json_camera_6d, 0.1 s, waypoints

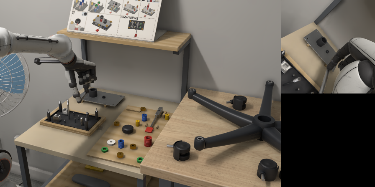R -253 0 1489, 18 90 39, 22 -43 88, 48, tips 21 18 176, 21 111 178, 9 64 89, -14 61 80, -31 59 72. Base. Camera 785, 1 -90 -44
{"arm": {"position": [-0.253, 0.000, 1.489], "rotation": [-0.960, 0.070, 0.271, 0.217, -0.426, 0.878], "gripper": 0.048, "thumb": [0.021, 0.018, 0.176], "index": [0.021, 0.111, 0.178], "middle": [0.009, 0.064, 0.089], "ring": [-0.014, 0.061, 0.080], "little": [-0.031, 0.059, 0.072]}, "base": [0.000, 0.000, 0.000]}

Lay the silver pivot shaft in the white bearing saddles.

{"arm": {"position": [-0.322, -0.003, 1.486], "rotation": [-0.918, 0.080, 0.388, 0.326, -0.404, 0.855], "gripper": 0.032, "thumb": [0.022, 0.030, 0.176], "index": [0.022, 0.101, 0.177], "middle": [0.009, 0.064, 0.089], "ring": [-0.015, 0.061, 0.080], "little": [-0.030, 0.059, 0.073]}, "base": [0.000, 0.000, 0.000]}
